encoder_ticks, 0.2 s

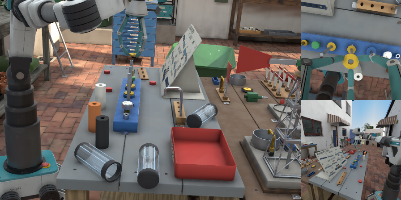R joints 122 79 -97 111 -76 107 -11, 404 -358 223, -3 2 -100, -71 -70 1, 36, tips 0 -26 199, 22 13 199, -19 11 199. Torso joints 282. Base. Camera -129 -1680 574, 40 85 -36, 91 -40 6
3436,2946,941,3308,1178,3260,1924,36,0,-26,199,22,13,199,-19,11,199,282,0,0,2048

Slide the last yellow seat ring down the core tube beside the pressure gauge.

3461,3050,977,3320,1150,3331,1792,21,0,-23,199,18,10,198,-19,11,198,282,0,0,2048
